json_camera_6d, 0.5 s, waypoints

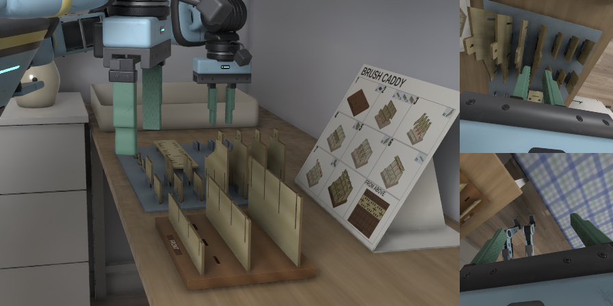R -96 -25 749, -2 97 25, -10 24 -96, 110. L -19 -73 1434, -3 97 24, -96 3 -27, 22. Base. Camera 1200, 2 -97 -24
{"right": {"position": [-0.096, -0.025, 0.749], "rotation": [0.994, 0.047, -0.094, -0.103, 0.244, -0.964], "gripper": 0.110}, "left": {"position": [-0.019, -0.073, 1.434], "rotation": [0.266, 0.244, -0.933, -0.964, 0.035, -0.265], "gripper": 0.022}, "base": [0.000, 0.000, 0.000]}

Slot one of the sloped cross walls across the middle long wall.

{"right": {"position": [-0.096, -0.025, 0.749], "rotation": [0.994, 0.047, -0.094, -0.103, 0.244, -0.964], "gripper": 0.110}, "left": {"position": [-0.023, -0.010, 1.450], "rotation": [0.279, 0.237, -0.931, -0.960, 0.048, -0.275], "gripper": 0.022}, "base": [0.000, 0.000, 0.000]}
